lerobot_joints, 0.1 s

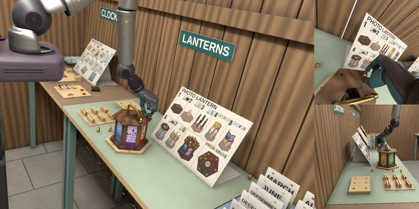R joints 2 60 1 113 22 -35 -6, 531 -26 161, 6 -2 -100, 95 -31 6, 1, tips 15 35 124, 16 58 126, 6 44 67, -9 40 59, -20 38 56. Torso joints 976. Base. Camera -32 -948 646, 51 78 -37, 86 -48 16
{"j1.pos": 1.5, "j2.pos": 59.6, "j3.pos": 1.4, "j4.pos": 113.5, "j5.pos": 21.9, "j6.pos": -34.6, "j7.pos": -5.5, "grip.pos": 1, "thumb_x.pos": 15.1, "thumb_y.pos": 34.7, "thumb_z.pos": 124.4, "index_x.pos": 15.8, "index_y.pos": 58.1, "index_z.pos": 125.5, "middle_x.pos": 6.5, "middle_y.pos": 44.1, "middle_z.pos": 66.6, "ring_x.pos": -9.3, "ring_y.pos": 39.6, "ring_z.pos": 59.2, "little_x.pos": -20.1, "little_y.pos": 37.6, "little_z.pos": 56.2, "t1.pos": 975.9, "forward.pos": 0.0, "left.pos": 0.0, "turn_left.pos": 0.0}

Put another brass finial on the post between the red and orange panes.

{"j1.pos": 1.5, "j2.pos": 59.6, "j3.pos": 1.4, "j4.pos": 113.5, "j5.pos": 21.8, "j6.pos": -34.6, "j7.pos": -5.5, "grip.pos": 3, "thumb_x.pos": 15.1, "thumb_y.pos": 32.6, "thumb_z.pos": 124.4, "index_x.pos": 15.8, "index_y.pos": 60.3, "index_z.pos": 125.6, "middle_x.pos": 6.4, "middle_y.pos": 44.0, "middle_z.pos": 66.4, "ring_x.pos": -9.5, "ring_y.pos": 39.7, "ring_z.pos": 58.6, "little_x.pos": -19.5, "little_y.pos": 37.5, "little_z.pos": 56.5, "t1.pos": 975.9, "forward.pos": 0.0, "left.pos": -0.1, "turn_left.pos": 0.0}
